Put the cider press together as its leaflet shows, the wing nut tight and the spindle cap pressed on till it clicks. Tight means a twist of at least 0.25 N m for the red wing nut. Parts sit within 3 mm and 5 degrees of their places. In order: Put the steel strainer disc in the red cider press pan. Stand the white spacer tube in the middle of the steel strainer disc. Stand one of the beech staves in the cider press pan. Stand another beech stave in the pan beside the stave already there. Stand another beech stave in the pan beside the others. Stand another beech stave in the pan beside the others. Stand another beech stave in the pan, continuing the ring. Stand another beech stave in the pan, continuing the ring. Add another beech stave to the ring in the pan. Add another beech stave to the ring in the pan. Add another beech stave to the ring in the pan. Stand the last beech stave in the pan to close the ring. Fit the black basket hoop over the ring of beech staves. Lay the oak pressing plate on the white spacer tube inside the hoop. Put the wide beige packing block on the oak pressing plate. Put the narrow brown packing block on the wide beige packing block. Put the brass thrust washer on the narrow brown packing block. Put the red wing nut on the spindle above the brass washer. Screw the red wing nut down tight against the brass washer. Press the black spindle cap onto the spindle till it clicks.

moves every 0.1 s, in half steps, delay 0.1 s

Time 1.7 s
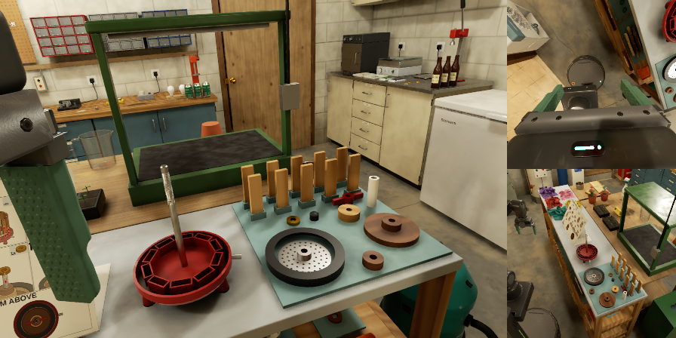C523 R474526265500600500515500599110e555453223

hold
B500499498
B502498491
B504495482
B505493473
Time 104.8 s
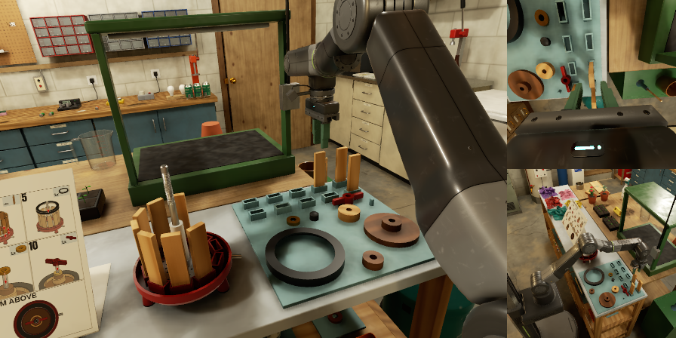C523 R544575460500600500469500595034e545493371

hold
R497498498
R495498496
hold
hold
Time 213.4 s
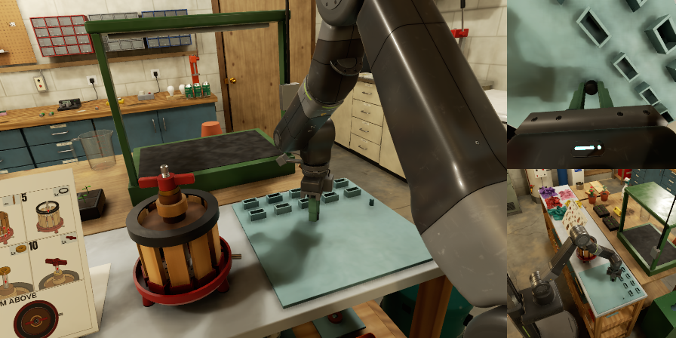C523 R533611422500600500537500593023e537484360

R495438496
R481416486
R460410473
R442418461
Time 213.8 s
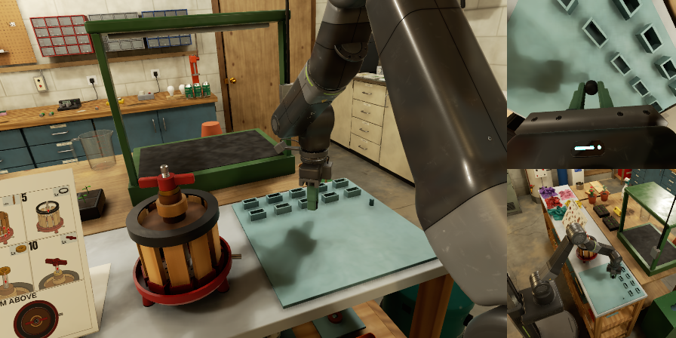C523 R531600421499600501537500593023e538478353

R429428454
R423434450
R423434450
R423432450
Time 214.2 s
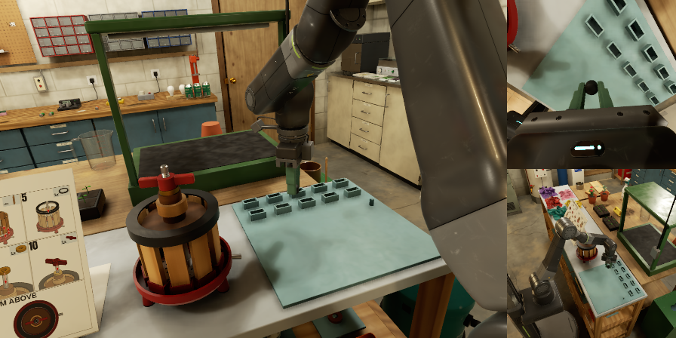C523 R517583412500600501537499593023e535469339

R424432451
R424434451
R423434450
R423434450
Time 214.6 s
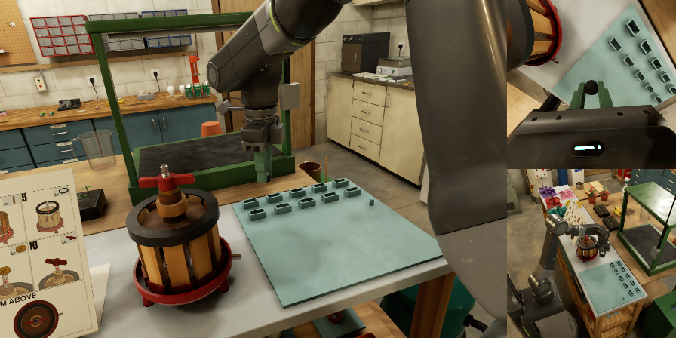C523 R500569401500600501537499593023e532464327

R424434451499502502500
R424434451
R424434451
R423436450
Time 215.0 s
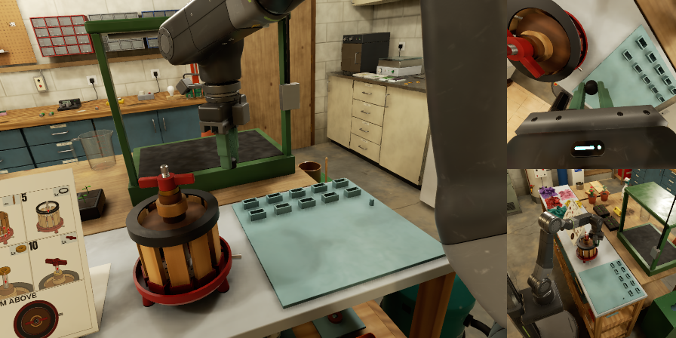C523 R483555391500600501538500592023e530462319

R421442448
R421460448
R428478453
R448500466
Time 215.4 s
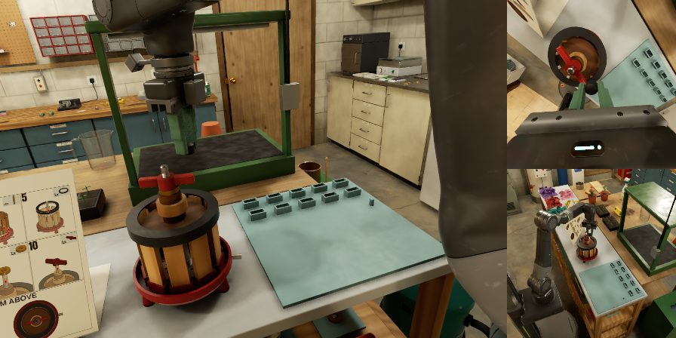C523 R465543380500600501538500593023e526462314

R471512478
R488512489
hold
hold
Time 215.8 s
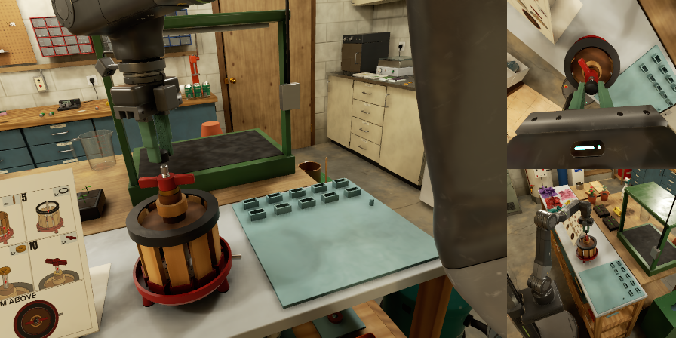C523 R457544375500600500538500593023e522463313

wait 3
R504498501
R506498502
hold
R504498498
